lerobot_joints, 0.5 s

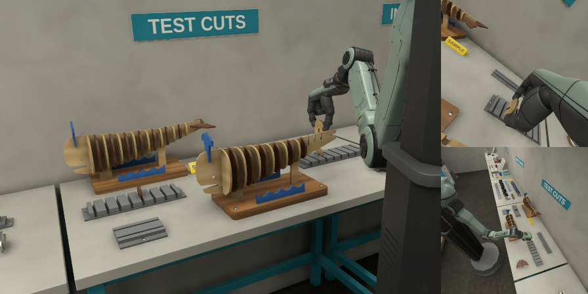R joints 5 21 103 19 -87 -25, 683 33 962, 8 3 -100, 90 43 8, 24, tips 20 26 148, 20 84 150, 8 54 76, -14 51 67. Torso joints 669. Base. Camera -574 341 1307, 95 2 -31, 1 -100 -5
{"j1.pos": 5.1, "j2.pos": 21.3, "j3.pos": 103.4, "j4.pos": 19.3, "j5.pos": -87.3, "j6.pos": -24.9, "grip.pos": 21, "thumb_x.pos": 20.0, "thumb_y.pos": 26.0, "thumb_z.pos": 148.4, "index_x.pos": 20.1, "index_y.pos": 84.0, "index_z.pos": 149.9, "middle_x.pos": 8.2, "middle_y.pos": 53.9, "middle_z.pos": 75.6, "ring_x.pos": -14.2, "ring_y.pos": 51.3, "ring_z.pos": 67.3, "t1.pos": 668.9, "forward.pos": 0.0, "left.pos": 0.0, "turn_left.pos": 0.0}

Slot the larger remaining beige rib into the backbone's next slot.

{"j1.pos": -2.4, "j2.pos": 15.6, "j3.pos": 123.9, "j4.pos": 15.2, "j5.pos": -100.5, "j6.pos": -15.1, "grip.pos": 7, "thumb_x.pos": 22.4, "thumb_y.pos": 51.7, "thumb_z.pos": 141.5, "index_x.pos": 23.7, "index_y.pos": 60.1, "index_z.pos": 143.0, "middle_x.pos": 8.2, "middle_y.pos": 53.6, "middle_z.pos": 76.0, "ring_x.pos": -14.3, "ring_y.pos": 51.3, "ring_z.pos": 67.3, "t1.pos": 668.8, "forward.pos": 0.0, "left.pos": 0.0, "turn_left.pos": 0.0}
